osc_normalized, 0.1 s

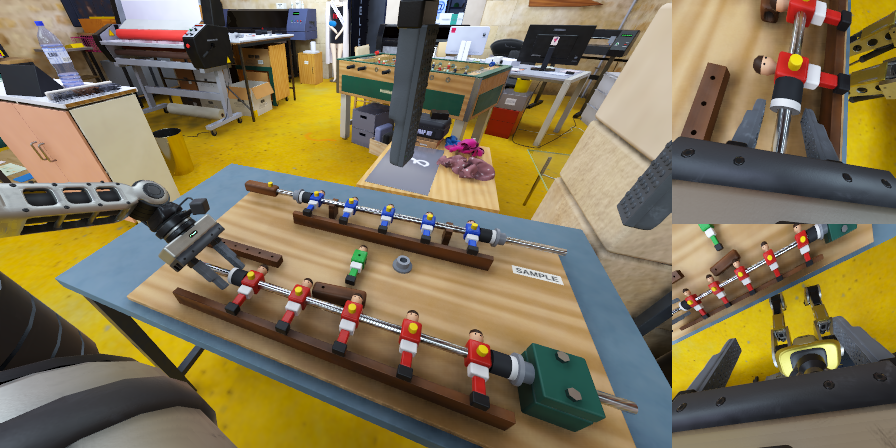R 277 37 417, 0 0 -100, 0 -100 0, 110. L 292 422 64, 14 -69 -71, -98 -21 0, 43. Base. Head 33 39. Camera 112 46 484, 65 42 -63, 54 -84 0

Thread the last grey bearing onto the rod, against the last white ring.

[0.000, 0.000, 0.000, 0.000, 0.000, 0.000, -1.00, 0.009, -0.014, 0.066, 0.000, 0.000, 0.000, 0.21, 0.000, 0.000, 0.000, 0.000, 0.000]
